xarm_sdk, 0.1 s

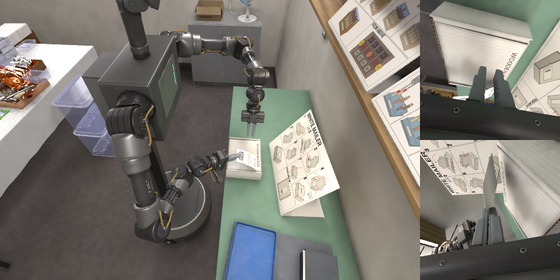R 431 -80 135, 82 52 -22, -26 1 -97, 0. L 492 68 135, 0 -42 -91, 100 -1 1, 14. Base. Camera 399 -720 978, -10 65 -75, 99 12 -2
right.set_servo_cartesian([430.8, -80.4, 135.1, -102.7, 8.0, -59.5])
right.set_gripper_position(1)
left.set_servo_cartesian([492.3, 67.9, 135.4, 179.6, 24.8, 89.5])
left.set_gripper_position(106)
base.move(0.0, 0.0, 0.0)

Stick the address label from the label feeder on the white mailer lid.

right.set_servo_cartesian([430.6, -35.6, 129.8, -102.8, 8.0, -59.4])
right.set_gripper_position(0)
left.set_servo_cartesian([492.3, 67.9, 135.5, 179.6, 24.9, 89.5])
